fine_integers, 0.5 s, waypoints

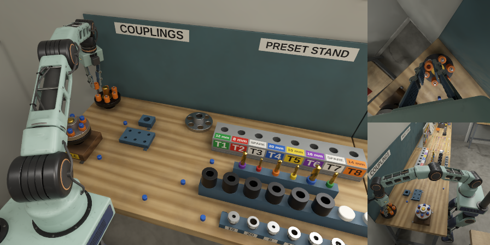R 678 300 130, 6 13 -99, 88 -48 -1, 25. Base. Camera -225 -414 797, 72 21 -66, 28 -96 -1
67758,29992,12988,-26306,-15629,-1789,2470,0,0,0

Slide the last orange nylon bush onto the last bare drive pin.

67840,30014,11928,-26305,-15632,-1800,1560,-21,-22,1
